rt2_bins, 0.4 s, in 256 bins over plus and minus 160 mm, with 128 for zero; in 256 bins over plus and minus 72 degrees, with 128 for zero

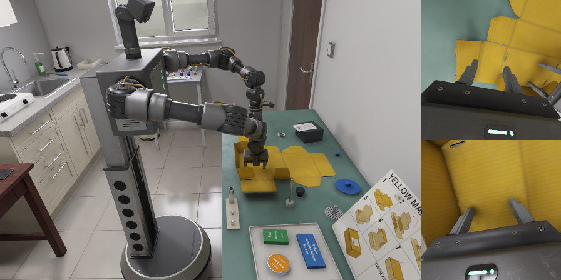R 544 -3 17, 0 37 -93, 100 0 0, 80. L 581 202 108, 9 -9 -99, 1 -100 9, 55. Base. Camera 431 -1123 829, -8 86 -50, 100 5 -7

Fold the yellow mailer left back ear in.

0 128 128 128 128 128 128 69 168 131 82 128 134 128 127 128 128 128
